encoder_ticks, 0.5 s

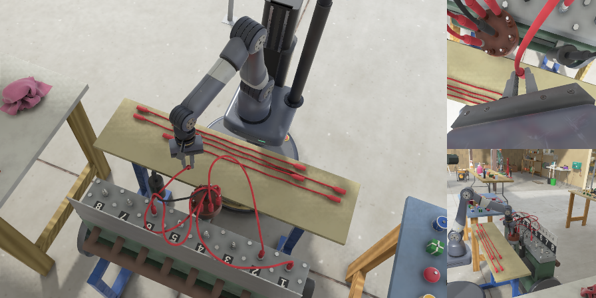R joints 18 22 85 12 65 -56, 508 -101 136, 21 14 -97, 54 -84 0, 16. Torso joints 375. Base. Camera 1100 217 1419, -47 -15 -87, -37 93 4
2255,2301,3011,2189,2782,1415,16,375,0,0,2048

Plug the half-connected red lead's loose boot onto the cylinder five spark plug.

2250,2392,2953,2429,2642,1277,0,375,0,0,2048
